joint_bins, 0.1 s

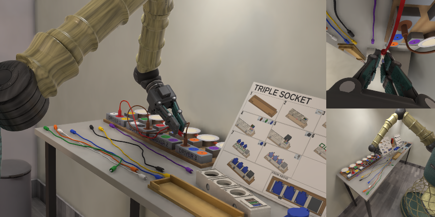R joints 131 21 16 100 -65 -91 -3, 670 -418 961, -43 -68 -60, 73 -65 22, 12. Torso joints 604. Camera -924 -935 1422, 91 33 -24, 35 -94 4

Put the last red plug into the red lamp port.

130 128 130 124 133 131 136 0 128
